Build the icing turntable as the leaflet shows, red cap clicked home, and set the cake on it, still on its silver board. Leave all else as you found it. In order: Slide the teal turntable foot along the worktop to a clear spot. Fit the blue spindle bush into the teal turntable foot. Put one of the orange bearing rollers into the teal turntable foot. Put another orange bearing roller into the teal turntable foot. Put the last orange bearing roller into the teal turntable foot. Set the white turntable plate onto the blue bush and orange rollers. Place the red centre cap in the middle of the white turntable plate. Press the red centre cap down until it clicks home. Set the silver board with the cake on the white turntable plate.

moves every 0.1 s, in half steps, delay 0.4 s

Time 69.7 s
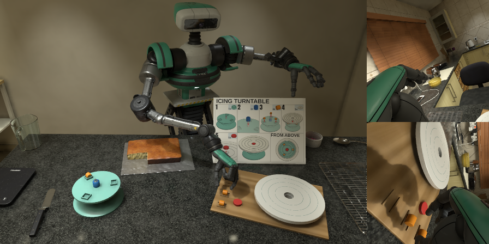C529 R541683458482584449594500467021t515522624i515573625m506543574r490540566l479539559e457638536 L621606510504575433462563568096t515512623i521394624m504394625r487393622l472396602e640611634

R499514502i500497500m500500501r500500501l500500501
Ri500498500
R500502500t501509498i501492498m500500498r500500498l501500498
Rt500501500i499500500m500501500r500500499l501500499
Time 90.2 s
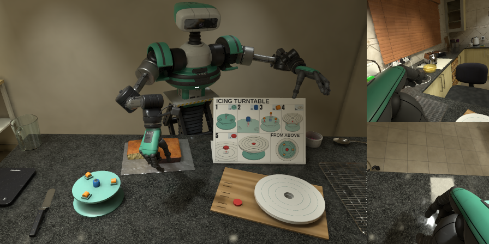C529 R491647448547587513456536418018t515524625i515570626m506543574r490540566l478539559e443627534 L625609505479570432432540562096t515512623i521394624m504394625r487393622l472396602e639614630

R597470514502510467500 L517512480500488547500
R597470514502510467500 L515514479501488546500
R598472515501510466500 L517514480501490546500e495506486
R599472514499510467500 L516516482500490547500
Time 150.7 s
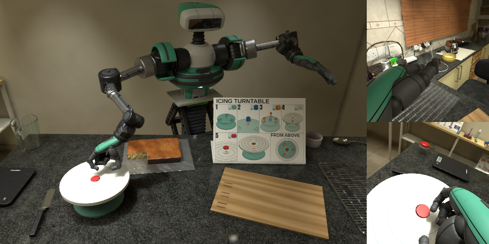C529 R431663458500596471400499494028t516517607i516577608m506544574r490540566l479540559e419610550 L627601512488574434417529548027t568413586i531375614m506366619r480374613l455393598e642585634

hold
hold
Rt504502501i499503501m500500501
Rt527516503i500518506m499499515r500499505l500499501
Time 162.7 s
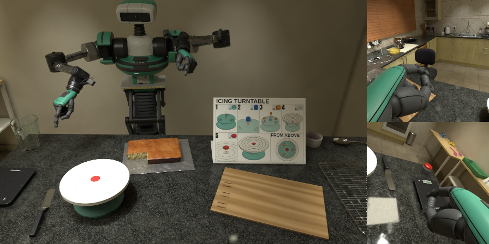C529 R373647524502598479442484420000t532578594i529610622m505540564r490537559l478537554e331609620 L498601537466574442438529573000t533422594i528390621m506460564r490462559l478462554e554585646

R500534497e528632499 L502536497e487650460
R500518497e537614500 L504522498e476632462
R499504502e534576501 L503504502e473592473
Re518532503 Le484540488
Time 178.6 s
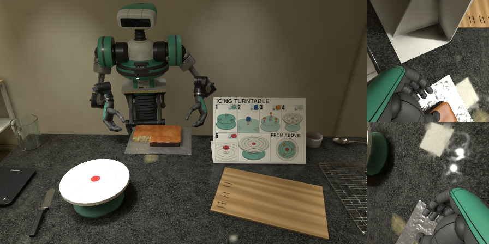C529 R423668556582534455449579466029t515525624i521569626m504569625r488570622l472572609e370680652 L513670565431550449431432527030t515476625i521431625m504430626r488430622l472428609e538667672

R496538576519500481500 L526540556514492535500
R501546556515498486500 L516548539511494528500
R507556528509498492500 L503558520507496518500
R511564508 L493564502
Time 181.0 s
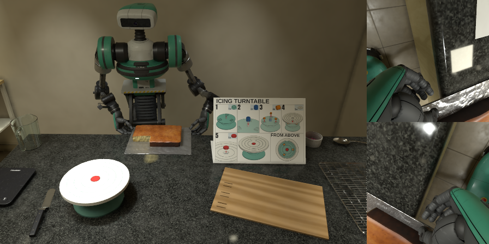C529 R429695585588524458468594488018t515532623i521564625m504567625r488566622l472568609e365680685 L513696585419524447467406508018t516468623i521436625m504434625r488434622l472432609e523675695

Rt500496501m500499500
Rt500503500i500496500m500495500r500495500l500494500 Lt500495500i500505500m500505500r500505500l500505500
Rt500504500i500495500 Lt500495500
Ri500494500m500495500r500495500l500494500 Lt500495500i500505500m500505500r500505500l501505500
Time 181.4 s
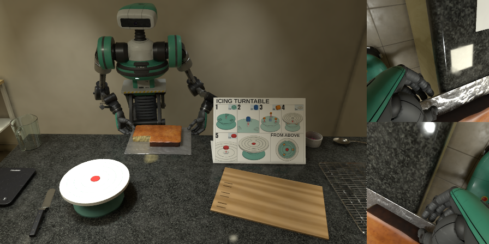C529 R431695585588524458468594488021t515529624i521565625m504566625r488566622l472568609e365681685 L511696585419524447467406508021t515471624i521435625m504435625r488434622l472432609e522676695

Rt500503500i500495500m500495500r500495500l500494500 Lt500496500i500505500m500505500r500505500l501505500
R500500500t500503500i500499500m500495500r500495500l500494500 Lt500496500i500505500m500505500r500505500l500505500
Rt500503500m500495500r500495500l500494500 Lt500496500i500506500m500505500r500505500l500505500
Rt500503500m500495500r500495500l501495500 Lt500496500i500501500m500505500r500505500l500505500
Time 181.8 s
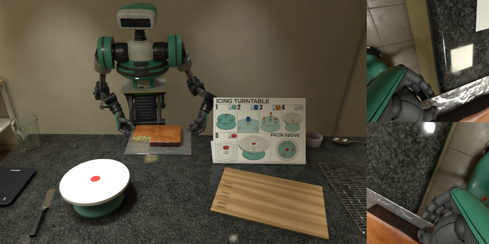C529 R431695585588524458468594488013t515532624i521561626m504561625r488561622l472562609e365681685 L511696585419524447467406508011t515466624i521439625m504439625r488439622l472437609e522676695

Rt500503501m500495500r500495500 Lt500496500m500505500r500505500l500505500
Rt500504500m500500499r500496500 Lr500504500l500504500
Rt500505500 Lt501489496i499511497m500503498r500505500l500505500
Ri500498500m500498499r500499500l500499500 Lt503477490i499517494m501506496
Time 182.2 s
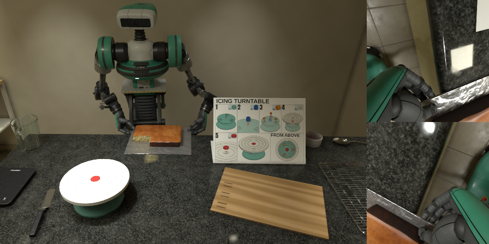C529 R431695585588524458468594488006t515536624i521560626m504555626r488554622l472554610e365681685 L511696585419524447467406508002t515461625i521442626m504446626r488446622l472444609e522676695

Rt501507497i500494498m500495499r500498499 Lt504469483i498522491m501509494
Rt502517492i500489496m500492497r500496498 Lr501506497
Rt503526487i499484493m501490495r501495498 Lt502470484i497522490m500510495l500501500
Rr501495498 Lr501506497
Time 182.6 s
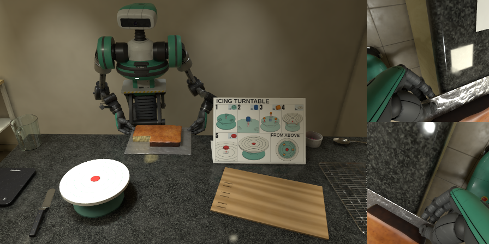C529 R431695585588524458468594488003t515540624i521560626m504556625r487552622l473553610e365681685 L511696585419524447467406508000t516459624i521444626m504447626r487450622l472449609e522676695

Rt502521490i499487495 Lt501473487i496520491m500509496r501505498
Rt502522490i500486495 Lt502472486i500520491m501509495
Rt502525487i500485494m500490495 Lt502470484i500521490r501506497
Rt503527486i499483493m500489495r501495498 Lt500472486i496519491m501508496
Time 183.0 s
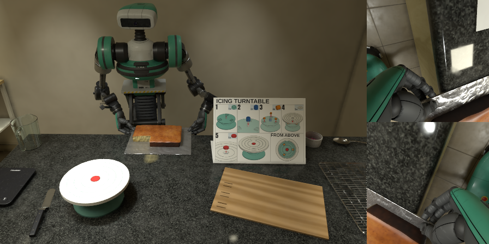C529 R431695585588524458468594488000t516543623i520558625m504554625r487551622l473552610e365681685 L511696585419524447467406508000t516458624i519444626m504447625r487451622l472450609e522676695

Lt499470484i496521490
R498498503t501520491i499487495m501491496r501496498 L502498504m501509495r502506497
R498498509t502523489i500486494m501490495r501495498 L500498510
R499498519t502526486i500484493m501489494 L501500518
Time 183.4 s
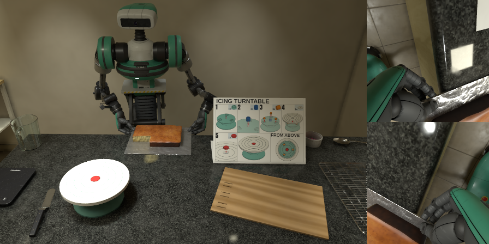C529 R431695585588524458468594488000t516543623i521558625m504554625r487551622l473552610e365681685 L511696585418524447467406508000t517458624i519445626m504448625r487451622l472451609e522676695

R500500530t503528486i499483493 L502500531
R500498537i499483493 L503498540
R499498542m501488494 L502498544
R500498544t502527486r501494497 L502498544t499471485
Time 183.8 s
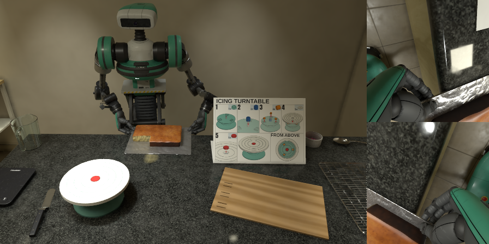C529 R431695587588524458468594488000t516543623i521558625m504554626r488551622l473552610e365680686 L511696587418524447467406508000t517458624i519445626m504448625r487451622l472451609e522675696

R500498544 L502500544
R498498543 L504500542
R498498540 L502500541
R498498533 L502500534t498471485
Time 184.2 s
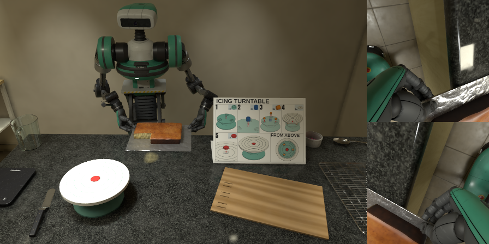C529 R431695594588524458468594488000t516543623i520558625m504554626r488551622l473552610e364678694 L511696595419524447467406508000t517458624i519445626m504448625r487451622l472451609e520674704

R498498523 L502498524
R498498513 L504500515t498484494i501511496m500505498r501503499
R498498506 L502500507t501500500i500501500m500501500r500501500
Lt500501500i500499500m500499500r500499500l500499500
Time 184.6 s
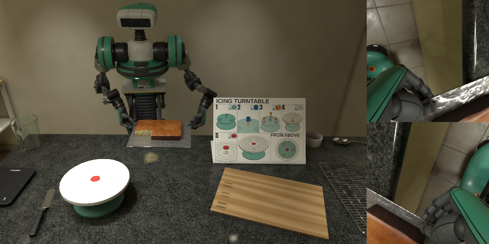C529 R431695602588524458468594488000t516543623i520558625m504554626r488551622l473552610e362674702 L511696602418524447467406508000t517458624i519445626m504448625r487451622l472451609e517672711

Lt500501500i499499500m500498500r500498500l500498500
Lt499501499i499498499m500498499r500497500l500497500
Lt500502499i499497499m500497499r500497500l500496500
Lt499506500i501494500m500493500r500494499l500491500
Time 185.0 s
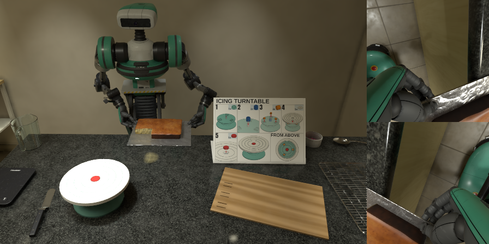C529 R431695604588524458468594488000t516543623i520558625m504554626r488551622l473552610e362673704 L511696604418524447467406508000t518461624i519444626m504447626r487450622l472450609e516671713

Rt501526486m501487493 Lt498505500i502496500r500493499l500491500
Lr500492500l500494500
Lt499502500i501501500l500495500
L500498497i501501500r500497500
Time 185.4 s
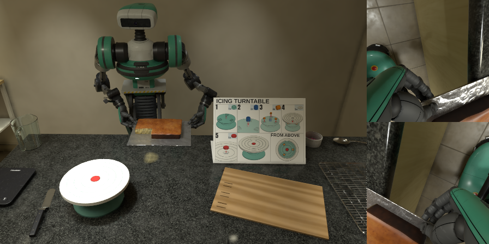C529 R431695604588524458468594488000t516543623i520558625m504554626r488551622l473552610e362673704 L511696604418524447467406508007t517463624i518440625m504443625r487446622l472445609e517671713

L500498487
L499500474
L500500463
L500500456
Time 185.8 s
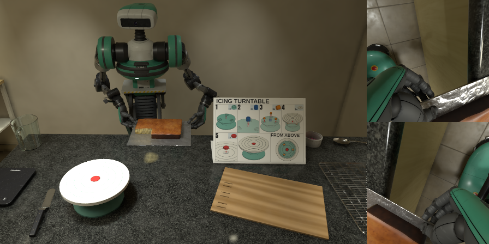C529 R431695604588524458468594488000t515543623i520558625m502553626r488551622l473552610e362673704 L511696604418524447467406508013t515467624i520439626m504439625r487439622l472437609e517671713

Rt501526487m503487492 L498498452
L498498452
L497498453
L498500459
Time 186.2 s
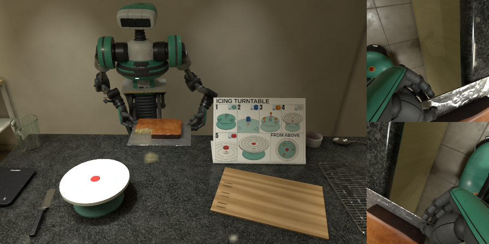C529 R431695604588524458468594488000t515543623i520558625m501553626r488551622l473552610e362673704 L511696596418524448468406508014t515468624i521439625m504439625r487438622l472436609e519673706

L498500469
Rm504486492r501495498 L500500480
L499498492
hold
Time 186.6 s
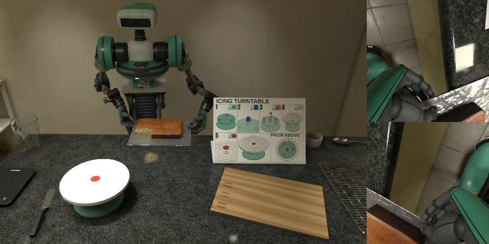C529 R431695604587524458468594488000t515543623i520557625m501553625r488551622l473552610e362673704 L511696587418524448467406508014t515468624i521439625m504439625r487438622l472436609e522675697

Rt500526487i500484493m499487493
Lt500496501i500505500m500505500r500505500l501506500
hold
Lt500495500i500505500m500505500r500505500l500506500
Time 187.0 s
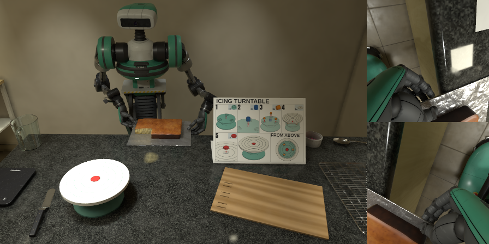C529 R431695604588524458468594488000t516543623i520557625m507553625r488550622l473552610e362673704 L511696585418524447467406508014t515468624i521439625m504439625r487438622l472436609e523676695

Lt500494500i500501500m500505500r500505500l500505500
Lt499494500m500505500r500505500l500505500
Lt499495500m500505500r500505500
Rt499514494i500492497m499493496r500497499 Lt500494497i500506498m500502498r500505500l500503500
Rt499500500i500499500m500499500r500499500 Lt502482491i499513495m500505496r500503500
